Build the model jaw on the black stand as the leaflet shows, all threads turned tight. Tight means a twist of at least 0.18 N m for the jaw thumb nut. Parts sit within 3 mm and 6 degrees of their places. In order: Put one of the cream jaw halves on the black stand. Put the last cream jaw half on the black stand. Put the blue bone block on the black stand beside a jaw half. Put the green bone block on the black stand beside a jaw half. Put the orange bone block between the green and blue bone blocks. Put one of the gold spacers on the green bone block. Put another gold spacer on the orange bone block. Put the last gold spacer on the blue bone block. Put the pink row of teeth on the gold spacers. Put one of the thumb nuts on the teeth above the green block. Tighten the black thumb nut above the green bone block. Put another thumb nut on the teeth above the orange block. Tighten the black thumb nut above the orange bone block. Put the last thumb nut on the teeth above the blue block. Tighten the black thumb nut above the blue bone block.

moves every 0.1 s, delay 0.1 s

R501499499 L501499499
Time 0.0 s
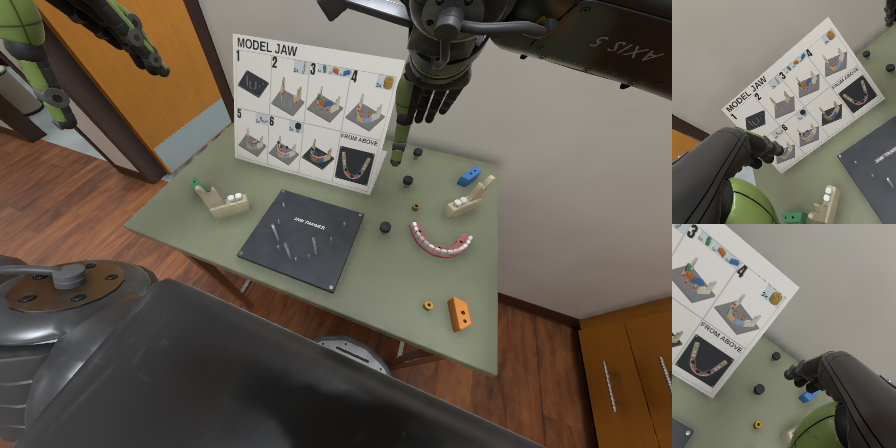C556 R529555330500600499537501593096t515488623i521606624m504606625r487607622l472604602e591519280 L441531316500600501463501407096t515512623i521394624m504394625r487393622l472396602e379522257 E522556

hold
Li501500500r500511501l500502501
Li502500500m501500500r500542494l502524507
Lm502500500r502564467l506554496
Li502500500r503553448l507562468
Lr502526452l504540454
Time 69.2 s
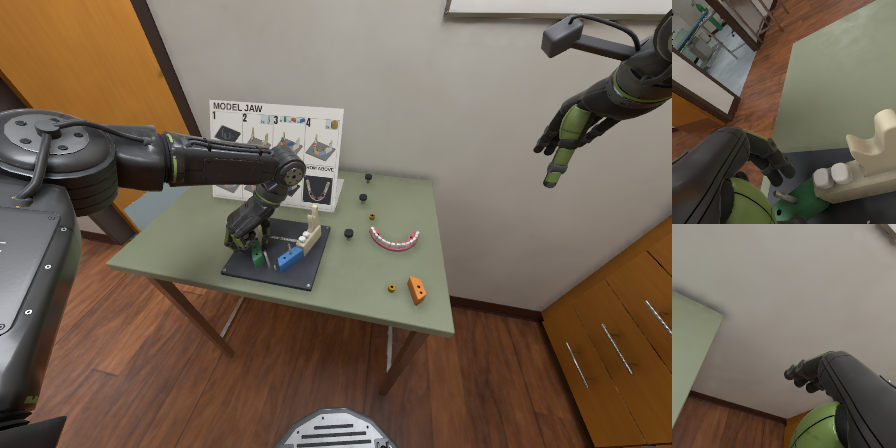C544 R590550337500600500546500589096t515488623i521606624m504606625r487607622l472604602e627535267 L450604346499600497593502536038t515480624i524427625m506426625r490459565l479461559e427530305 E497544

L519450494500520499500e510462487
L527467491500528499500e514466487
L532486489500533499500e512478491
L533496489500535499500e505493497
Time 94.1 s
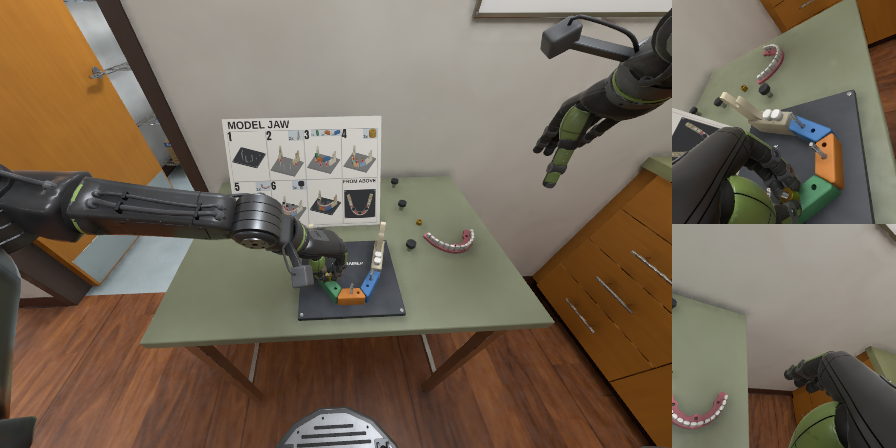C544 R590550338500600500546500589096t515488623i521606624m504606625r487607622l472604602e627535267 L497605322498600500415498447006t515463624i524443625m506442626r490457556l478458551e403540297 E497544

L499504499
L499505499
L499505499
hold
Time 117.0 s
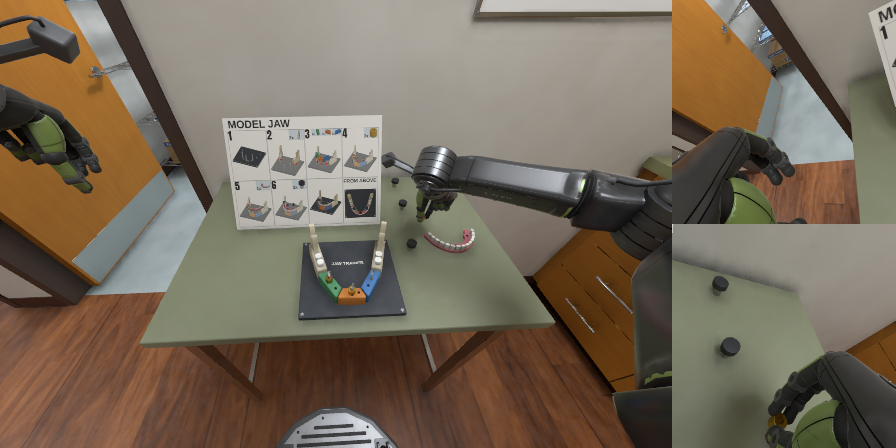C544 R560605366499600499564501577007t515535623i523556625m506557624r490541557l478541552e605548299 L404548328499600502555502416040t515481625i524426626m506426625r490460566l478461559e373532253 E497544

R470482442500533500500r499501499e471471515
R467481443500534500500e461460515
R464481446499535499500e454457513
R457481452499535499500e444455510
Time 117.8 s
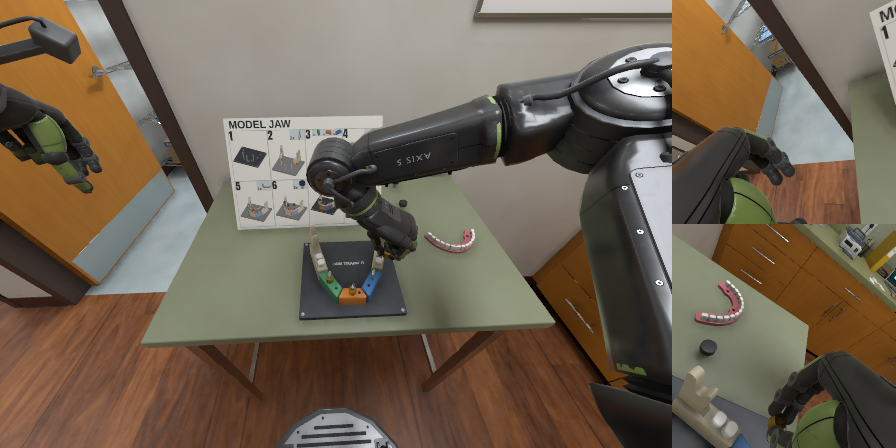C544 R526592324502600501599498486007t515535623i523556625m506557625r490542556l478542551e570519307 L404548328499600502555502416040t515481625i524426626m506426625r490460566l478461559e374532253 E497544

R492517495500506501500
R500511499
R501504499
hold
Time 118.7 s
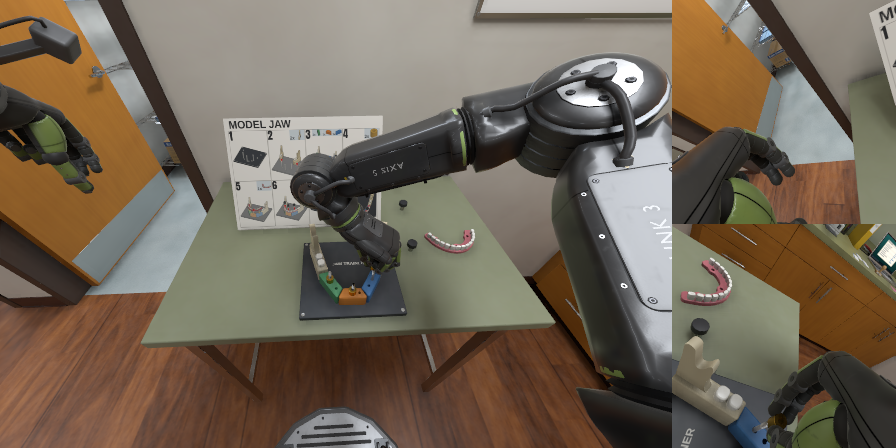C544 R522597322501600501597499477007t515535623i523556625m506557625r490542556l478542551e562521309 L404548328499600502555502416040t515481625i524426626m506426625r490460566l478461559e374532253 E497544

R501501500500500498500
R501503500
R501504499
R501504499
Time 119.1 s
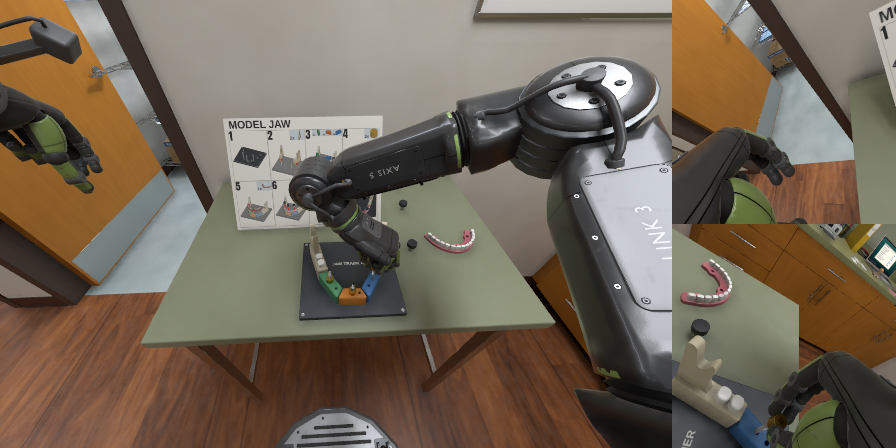C544 R522598322503600500597497477007t515535623i523556625m506557625r490542556l478542551e561522309 L404548328499600502555502416040t515481625i524426626m506426625r490460566l478461559e374532253 E497544

R501504499
R501505499
R501505499
R501505499
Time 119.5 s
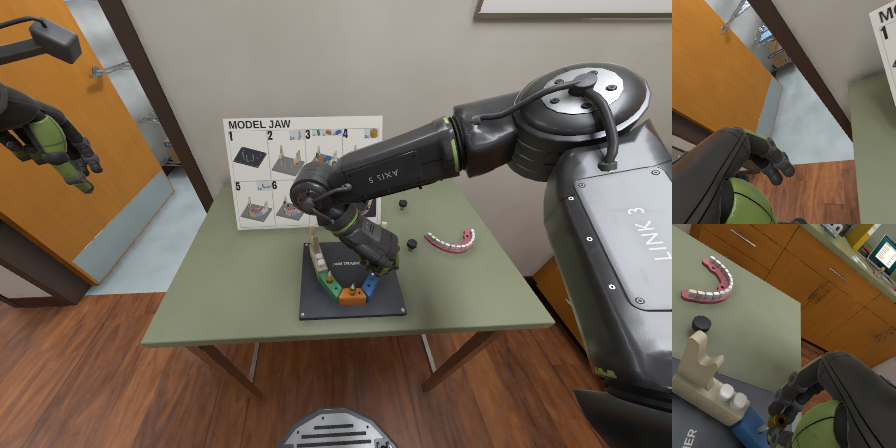C544 R522601322503600500597497477006t515535623i523556625m506557625r490542556l478542551e561523310 L404548328499600502555502416040t515481625i524426626m506426625r490460566l478461559e374532253 E497544

R501504499
R501504499
R501504499
R501504499
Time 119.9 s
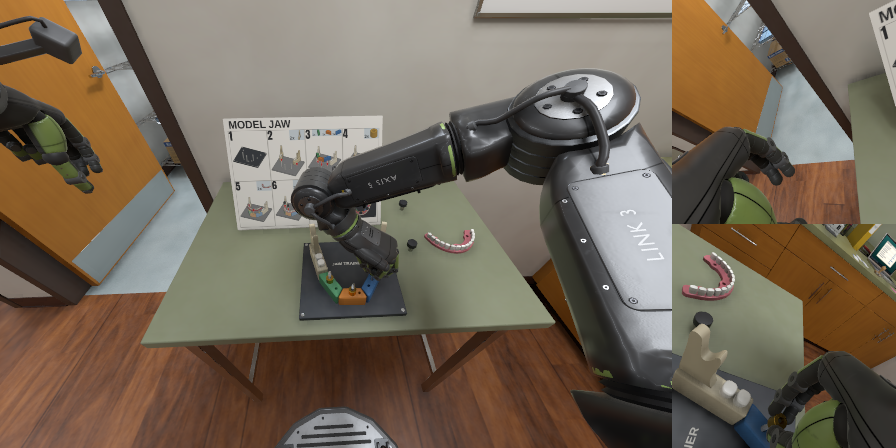C544 R522603322503600500597497477006t515535623i523556625m506557625r490542556l478542551e560525310 L404548328499600502555502416040t515481625i524426626m506426625r490460566l478461559e374532253 E497544

R501505499
R501505499
R501498499
hold
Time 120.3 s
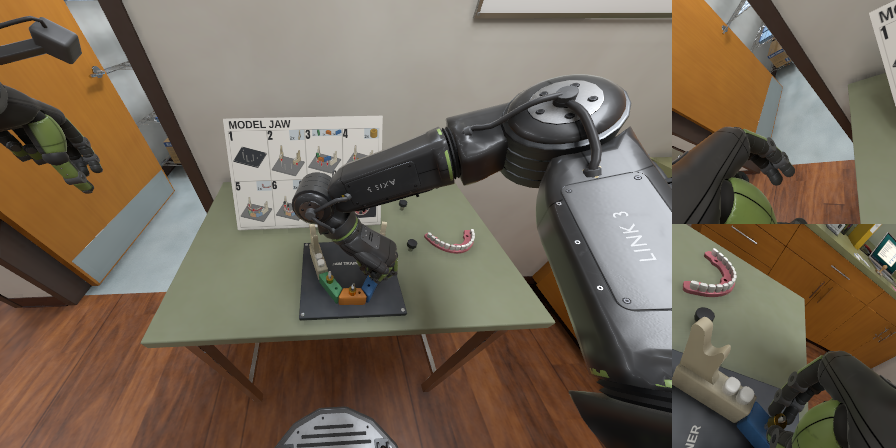C544 R522605322503600500597497477006t515535623i523556625m506557625r490542556l478542551e560526311 L404548328499600502555502416040t515481625i524426626m506426625r490460566l478461559e374532253 E497544

hold
hold
hold
hold
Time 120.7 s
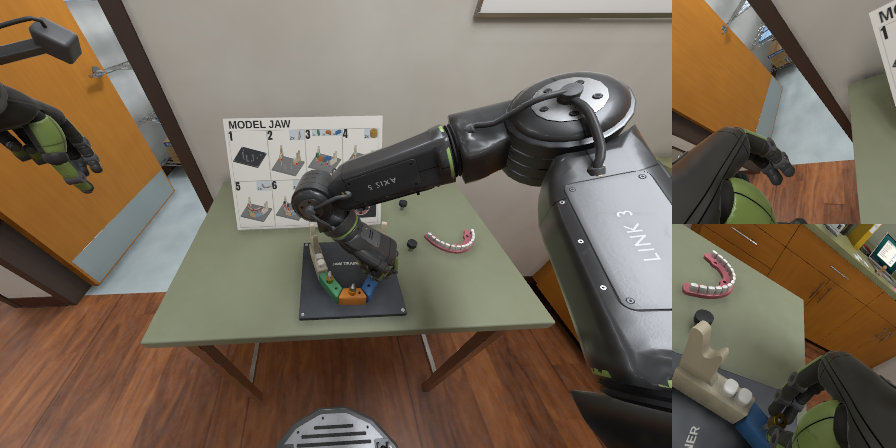C544 R522604322503600500597497477006t515535623i523556625m506557625r490542556l478542551e560525311 L404548328499600502555502416040t515481625i524426626m506426625r490460566l478461559e374532253 E497544

R500500500
R500502500
R500503500501501499500
R500504499
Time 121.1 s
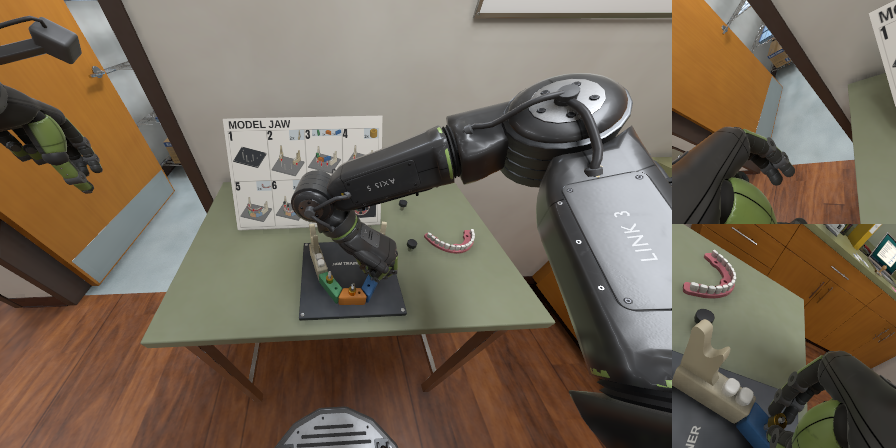C544 R522604322504600500597497477006t515535623i523556625m506557625r490542556l478542551e560526311 L404548328499600502555502416040t515481625i524426626m506426625r490460566l478461559e374532253 E497544

R500504499
R501504499
R501504500
R501504499
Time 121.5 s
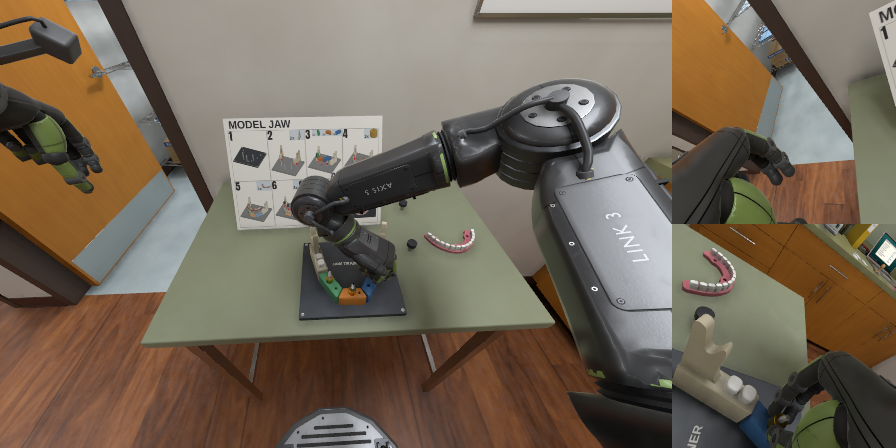C544 R522606322504600501597496476006t515535623i523556625m506557625r490542556l478542551e559527311 L404548328499600502555502416040t515481625i524426626m506426625r490460566l478461559e374532253 E497544

R500504499
R500504499t501513496m500493497r500501500
R501503499
hold
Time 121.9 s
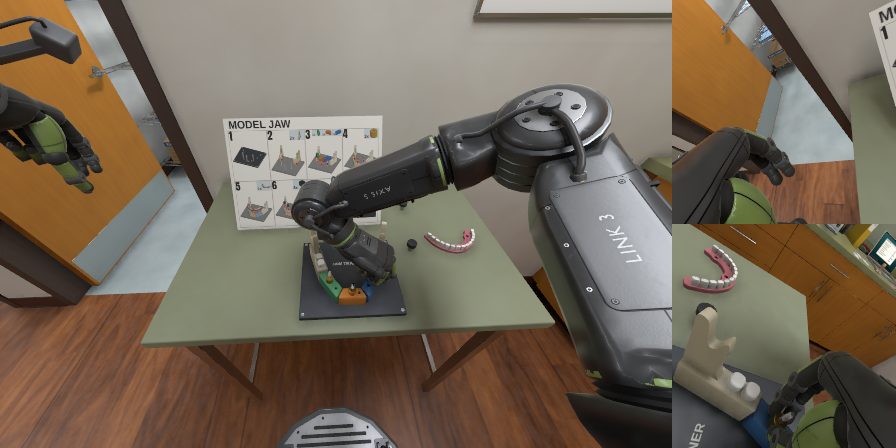C544 R522608322505600501597496476006t515535623i523556625m506557625r490542556l478542551e559528312 L404548328499600502555502416040t515481625i524426626m506426625r490460566l478461559e374532253 E497544

hold
Rt501511496i499493497m500494497
Rt500505499i500497499m500498499
Rt500499500i500501500m500501500
Rt500497500i499503500m500503500
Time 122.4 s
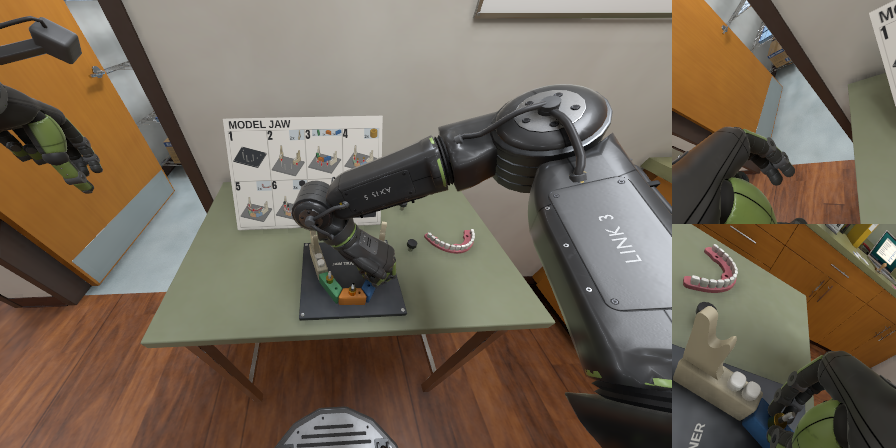C544 R522609322504600501597496476007t514535624i524556625m506557625r490543556l478542551e559528312 L404548328499600502555502416040t515481625i524426626m506426625r490460566l478461559e374532253 E497544

Rt500495500i500505500m500505500
Rt500492500i500509500m500508500r500499502l500499501
Rt501495500i500509500m500508500r500498506l501497503
Ri500505500m500504500l501498505
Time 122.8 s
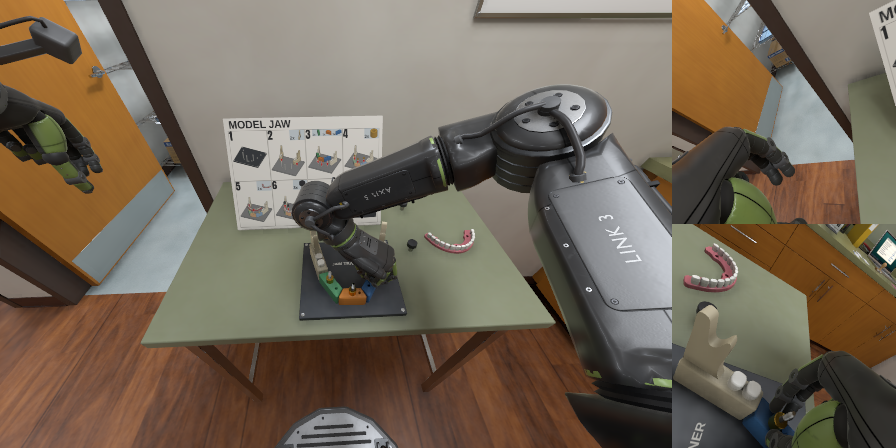C544 R522609322504600501597496476017t514530624i524561625m506562625r490542557l478541552e559528312 L404548328499600502555502416040t515481625i524426626m506426625r490460566l478461559e374532253 E497544

Rr500499503l500499503
Rr500500502l500500502
R501498500t500500501r500500502l500500502
R501492500
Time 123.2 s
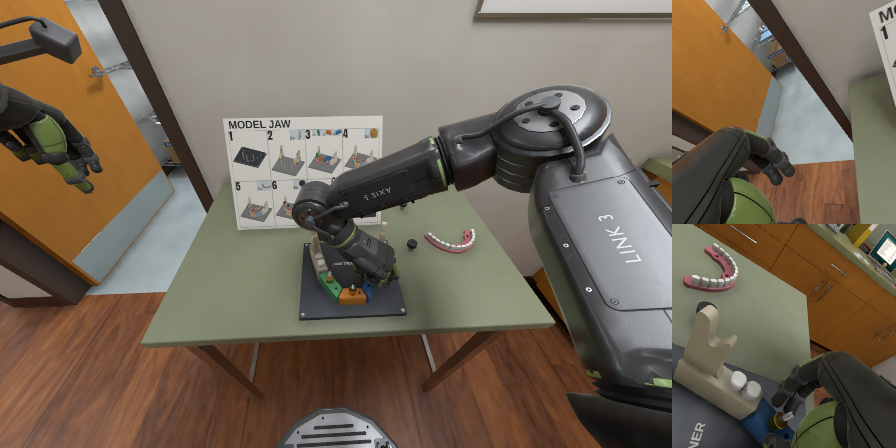C544 R522609322504600501597496476024t515527624i524567625m506567625r490540562l478539556e559528312 L405548328499600502555502416040t515481625i524426626m506426625r490460566l478461559e374532253 E497544

R501484499t500498500i500502500m500502500r500500502
R508475502500495500500t500498500r500500502l501500502
R517469508500489500500r500500502
R530478515499480501500e528480489
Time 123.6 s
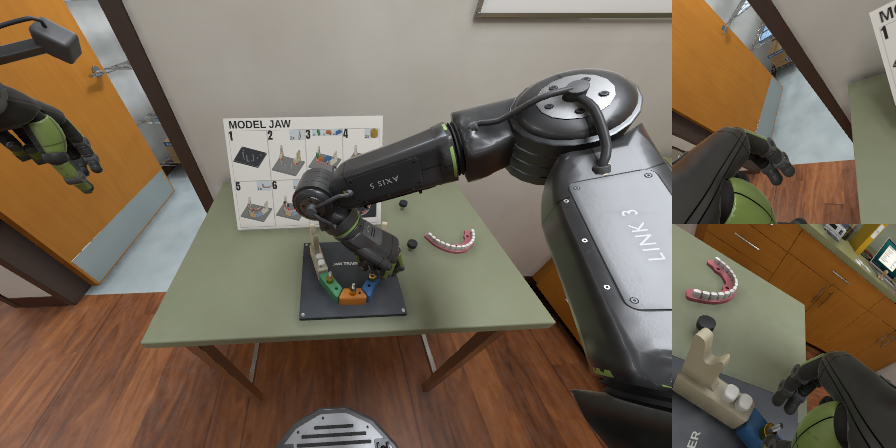C544 R524601323504600501598496482027t515526624i524568625m506568625r490540565l479539558e561525310 L405548328499600502555502416040t515481625i524426626m506426625r490460566l478461559e374532253 E497544

R542493522498472501500l500500501e538485487
R548502525499468500500e546493486
R549504525499467500500e551499484
R549503525499467501500e554502479
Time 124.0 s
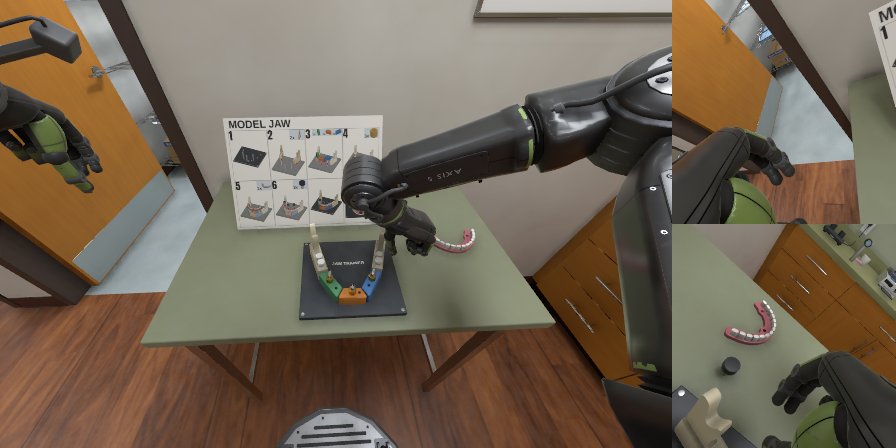C544 R539598332503600500599497517028t515525624i524568625m506568625r490541566l479539559e577518305 L405548328499600502555502416040t515481625i524426626m506426625r490460566l478461559e374532253 E497544

R548504525499467501500e558510475
R548504525500467501500e563524471
R549504525500467500500e562532466
R545505523500470500500e552533465
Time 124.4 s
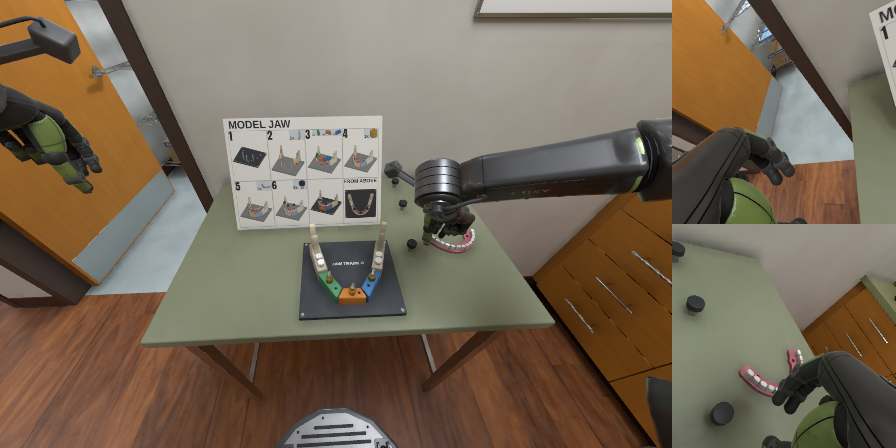C544 R562600344500600499575500566028t515525624i524569625m506569625r490541566l479539560e602523294 L404548328499600502555502416040t515481625i524426626m506426625r490460566l478461559e373532253 E497544

R538505520501475501500
R526508513501483501500
R513512506501491500500
R505510502e505509497
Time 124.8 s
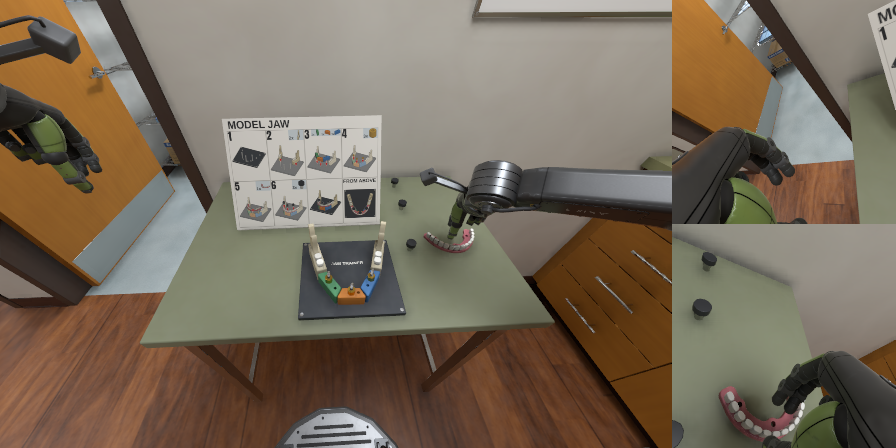C544 R575604351500600499549501587028t515525624i524569625m506569625r490541566l479539560e619534281 L404548328499600502555502416040t515481625i524426626m506426625r490460566l478461559e373532253 E497544

R501503501500499500500e502507500
R501499500
hold
Rt500503500i500498500m500497500
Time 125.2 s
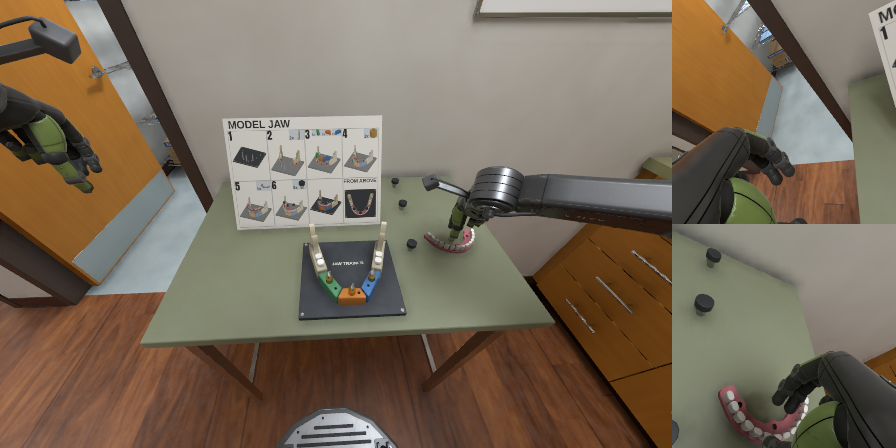C544 R577606352500600499548501588028t515525624i524569625m506569625r490541566l479539560e620537281 L404548328499600502555502416040t515481625i524426626m506426625r490460566l478461559e373532253 E497544

R500505498t500504500i500496500m500496500
R500512498
R500519498501499500500t500505499i500498500
R500522499t500501500i500499500
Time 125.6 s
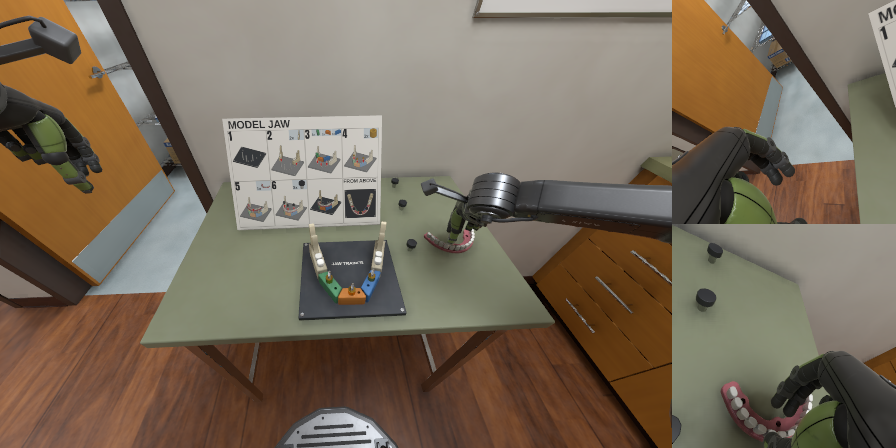C544 R577608352500600499548501588022t515529624i524565625m506565625r490541566l479539560e620538281 L404548328499600502555502416040t515481625i524426626m506426625r490460566l478461559e373532253 E497544

R500520499t501507498i500497499m500497499r500500499l500500499
R500517499t500499500i500499500m500500501r500499500l501500500
R500510499t500505499i500498500m500497500r500500499l500500499
Rt499496501i500501501m500501501r500500501l500500501
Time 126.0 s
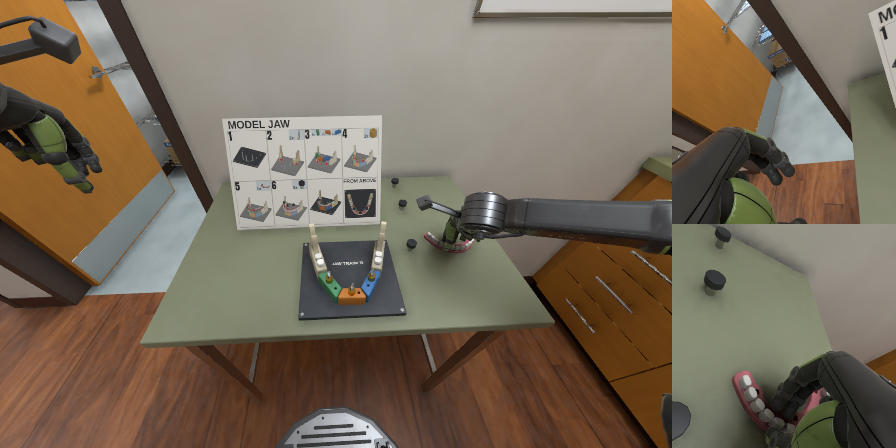C544 R576617351500600500547500588015t516533623i524563625m506563625r490540565l479539559e620541283 L404548328499600502555502416040t515481625i524426626m506426625r490460566l478461559e373532253 E497544

Rt500497501
Rt500500501i500498500m500497500
Rt500503500i500496500m500495500
Rt500504500
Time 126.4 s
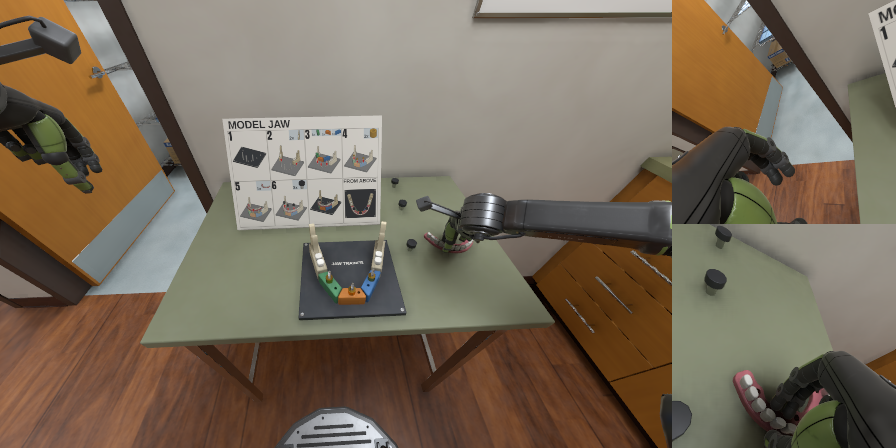C544 R576618352500600500547500588016t515531624i523562625m506562625r490540566l478539560e620542283 L404548328499600502555502416040t515481625i524426626m506426625r490460566l478461559e373532253 E497544

Rt500504500i500501500m500495500
Rt500499500m500495500
Rm500495500
Rm500495500
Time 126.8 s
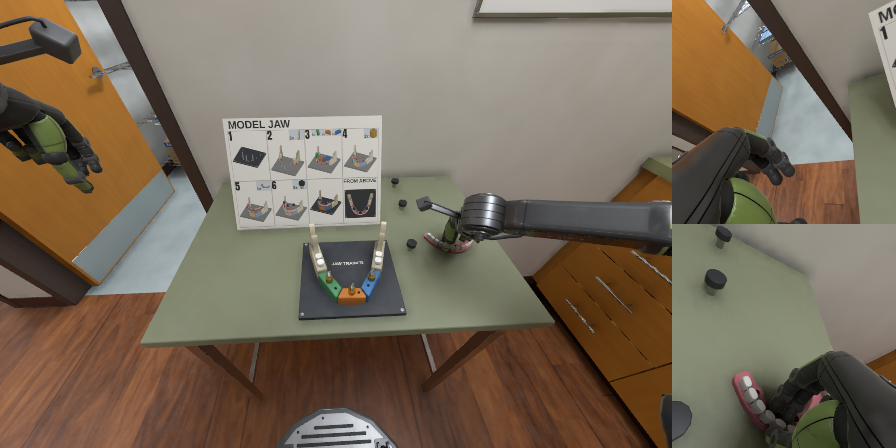C544 R576618352500600500547500588010t515534624i523561625m506556625r490540566l478539560e620542283 L404548328499600502555502416040t515481625i524426626m506426625r490460566l478461559e373532253 E497544

Rt500504499i500499500m500500499
Rt501515496i499494499m500497498r500500498l501501498
Rt502524492i499490497m499494496r500500497
Rt503525491i498487496m499490495l501500497
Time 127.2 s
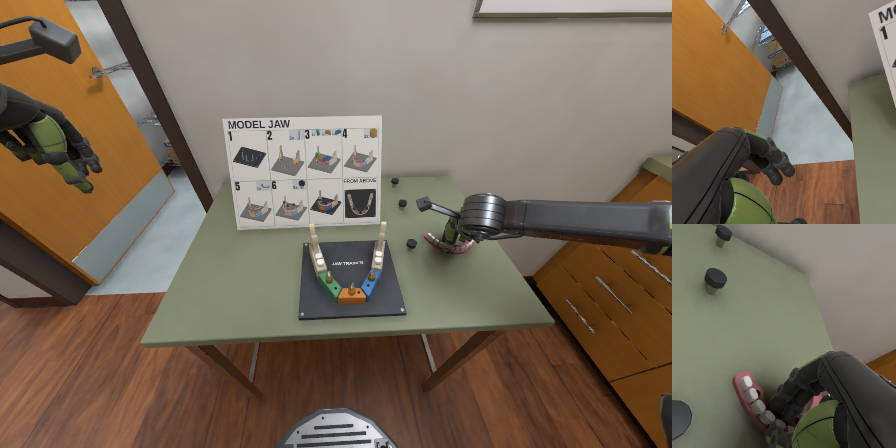C544 R576618351500600500547500588009t515534624i523562625m506554624r490540566l478539560e620542283 L404548328499600502555502416040t515481625i524426626m506426625r490460566l478461559e373532253 E497544

Ri498486495r500500497l501500497
Rm500489495r500500497
Rl500500498
Rr500500497l500500498
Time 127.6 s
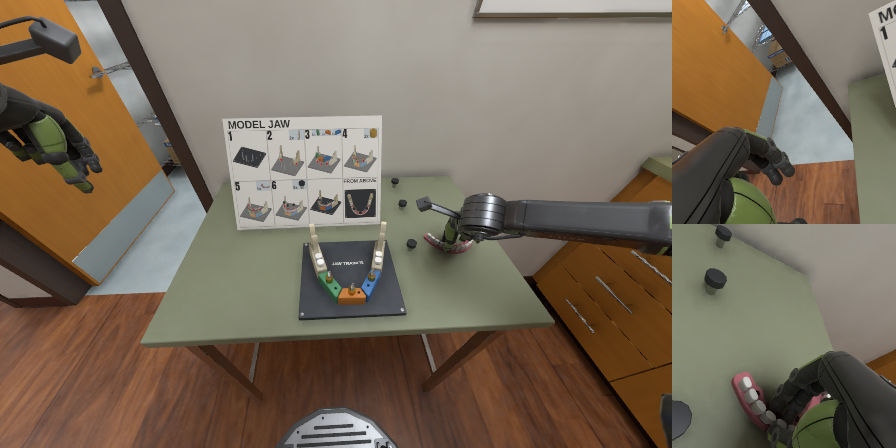C544 R576618352500600500547500588007t514536624i523562626m507553625r490540562l479540556e620542283 L404548328499600502555502416040t515481625i524426626m506426625r490460566l478461559e373532253 E497544

hold
R501492499i498486495r500501497l500501498
R500483498
R492472491m498489494r500501498l500501498
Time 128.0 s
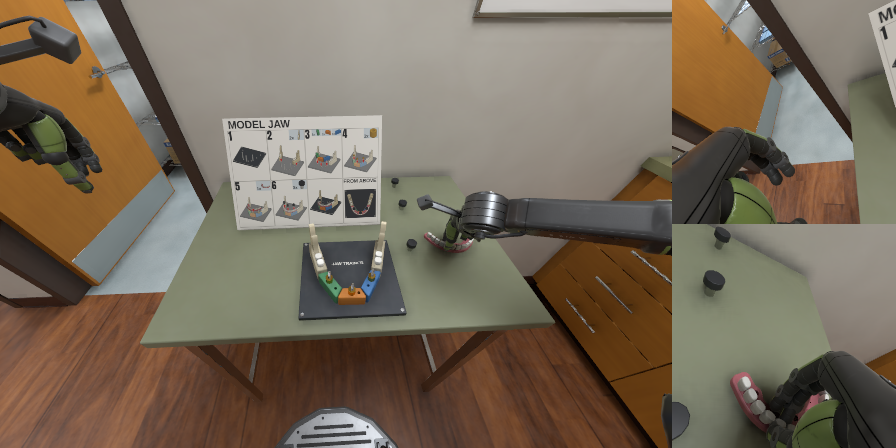C544 R577616351500600500547500588003t516538624i523557624m508553625r490541559l479540553e620541283 L404548328499600502555502416040t515481625i524426626m506426625r490460566l478461559e373532253 E497544

R483465481500501501500t501522491m497487493r500501498l500501498
R470468469500502500500
R460477459500502500500
R454482454500502500500r499501499
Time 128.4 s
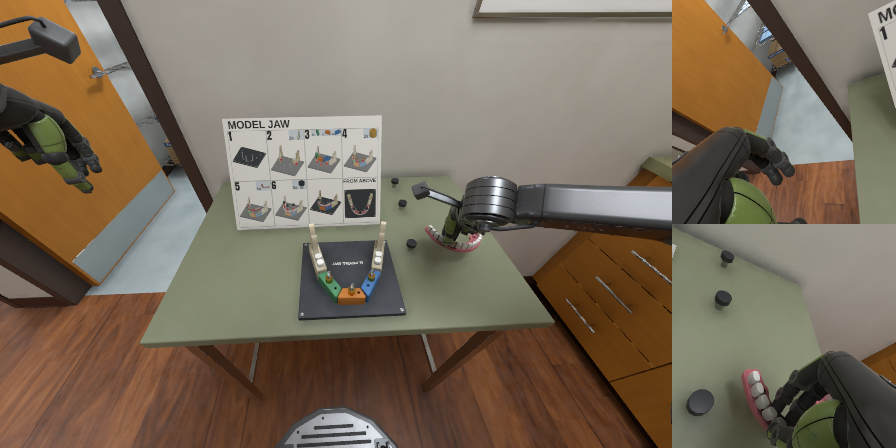C544 R567603342500600500549500587003t516538624i522557624m502553625r490542557l478541551e620537281 L404548328498600502555502416040t515481625i524426626m506426625r490460566l478461559e373532253 E497544

R453484454499502500500
R451484457499502500500e462477530
R447484461499502500500e449475535
R443483468499502500500t500523490r500501499e439475535
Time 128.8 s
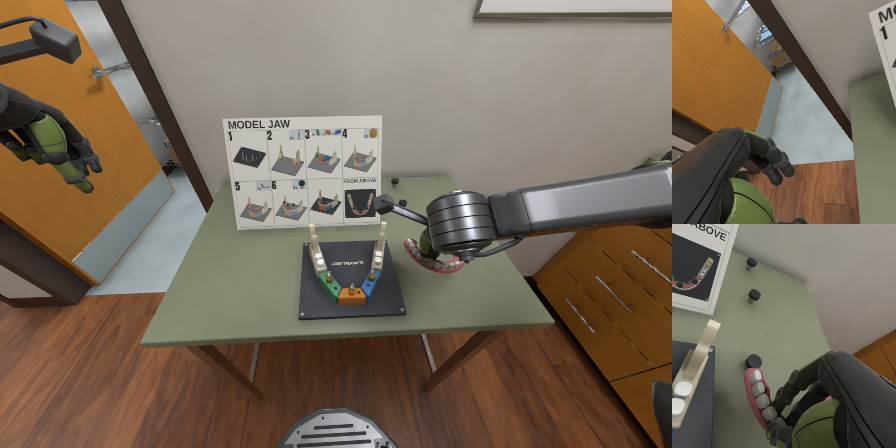C544 R546596323500600500551500586002t516537624i522557624m501552624r490542556l478541551e609529291 L404548328498600502555502416040t515481625i524426626m506426625r490460566l478461559e373532253 E497544

R439483474499502500500e432478532
R437483482499503501500e425474521
R436485490e426473511
R442494494500502501500t499523490m504488493e435485508
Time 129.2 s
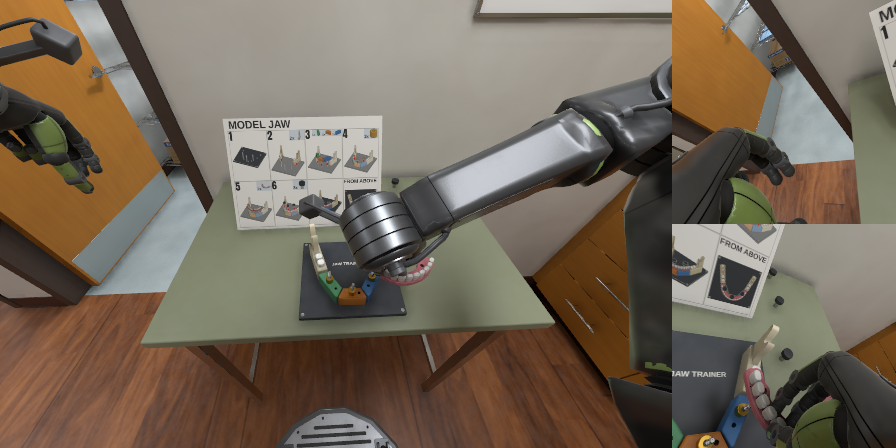C544 R520589314500600500555500584002t516537624i522557624m501552624r490543556l478541551e581518303 L404548328499600502555502416040t515481625i524426626m506426625r490460566l478461559e374532253 E497544

R455506496
R473514498
R490517499t498522491m498490495
R500512499
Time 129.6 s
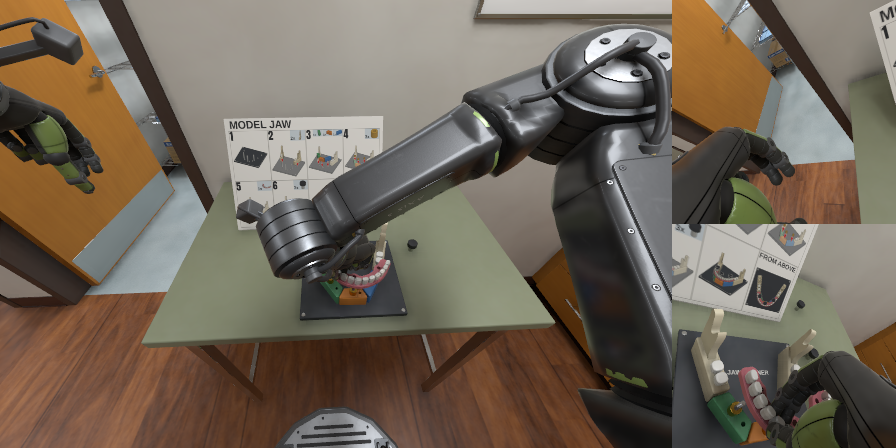C544 R503593313500600500556500583002t516538624i523557624m509553625r490543556l478541551e559516307 L405548328499600502555502416040t515481625i524426626m506426625r490460566l478461559e374532253 E497544

R502504499500500500500t497517493i499495498m497492496
Rt497515494
Ri500495499m499490495
R500499499t498516494i500494498m499489494
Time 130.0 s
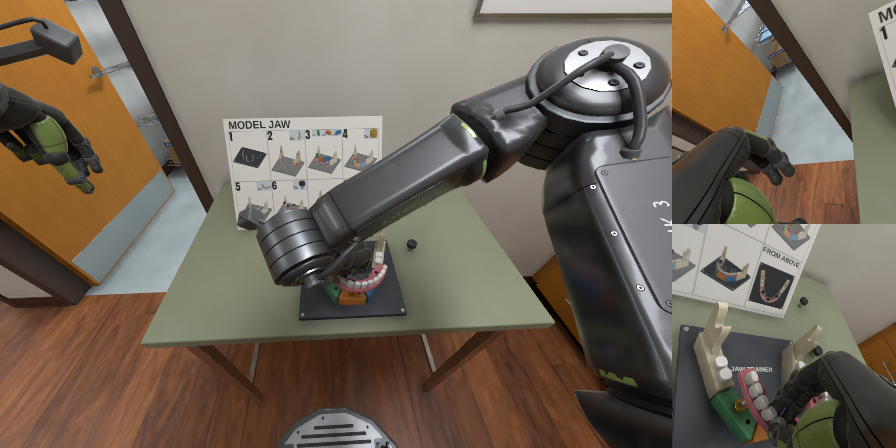C544 R503595313500600500556500583003t515538624i523557624m506554625r490543556l478541551e557518308 L405548328499600502555502416040t515481625i524426626m506426625r490460566l478461559e374532253 E497544

R500501498502493494500
R500504496504485487500t499517494
R500505496504486488500t499518493
R501504498m500488494
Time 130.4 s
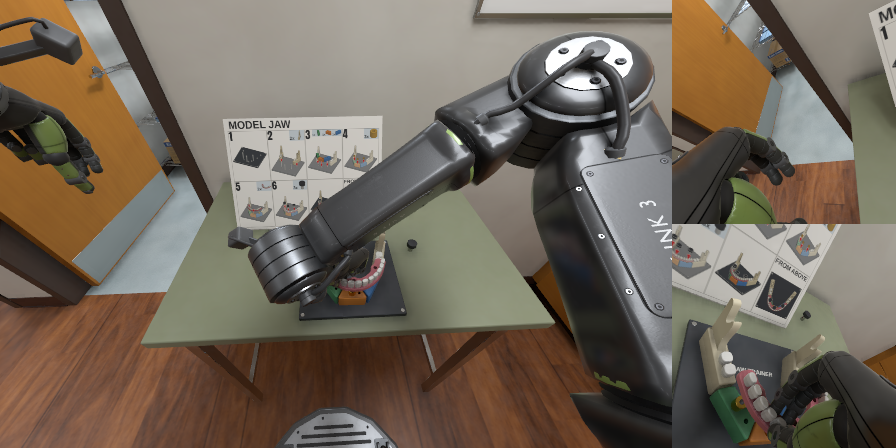C544 R503596312512599504544492590003t514537624i523557624m505554625r490543556l478541551e553518307 L404548328499600502555502416040t515481625i524426626m506426625r490460566l478461559e374532253 E497544

R501502499t499519492m500488493
R502501499i499494498
Rt500520492
Ri499493497
